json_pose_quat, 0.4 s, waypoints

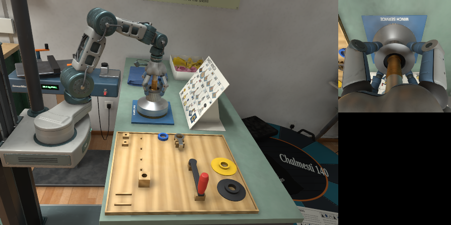R 458 354 983, 0 0 -100, 70 71 0, 87, tips 0 -53 157, 53 0 157, 0 53 157, -53 0 157. Base. Camera 374 -851 1550, 13 86 -50, 99 -9 10
{"arm": {"position": [0.458, 0.354, 0.983], "rotation": [0.001, 0.380, 0.925, 0.001], "gripper": 0.087, "thumb": [0.000, -0.053, 0.157], "index": [0.053, 0.000, 0.157], "middle": [0.000, 0.053, 0.157], "ring": [-0.053, 0.000, 0.157]}, "base": [0.000, 0.000, 0.000]}

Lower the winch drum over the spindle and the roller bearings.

{"arm": {"position": [0.457, 0.354, 0.984], "gripper": 0.116, "thumb": [0.000, -0.067, 0.157], "index": [0.068, 0.000, 0.157], "middle": [0.000, 0.068, 0.157], "ring": [-0.068, 0.000, 0.157]}}
